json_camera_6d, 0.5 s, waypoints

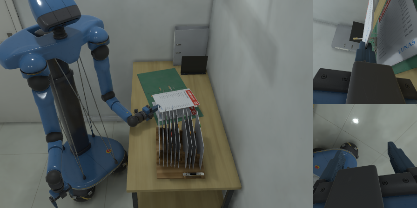R -533 547 1537, -1 74 67, -67 49 -55, 94. L 11 21 1894, 76 -42 50, 2 78 63, 2. Base. Camera 2155, 1 -74 -67
{"right": {"position": [-0.533, 0.547, 1.537], "rotation": [0.738, 0.458, -0.496, -0.675, 0.492, -0.550], "gripper": 0.094}, "left": {"position": [0.011, 0.021, 1.894], "rotation": [0.654, 0.468, -0.594, 0.018, 0.776, 0.631], "gripper": 0.002}, "base": [0.000, 0.000, 0.000]}

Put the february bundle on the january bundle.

{"right": {"position": [-0.533, 0.547, 1.537], "rotation": [0.738, 0.458, -0.496, -0.675, 0.492, -0.550], "gripper": 0.094}, "left": {"position": [0.011, 0.038, 1.907], "rotation": [0.661, 0.449, -0.601, 0.030, 0.784, 0.620], "gripper": 0.000}, "base": [0.000, 0.000, 0.000]}
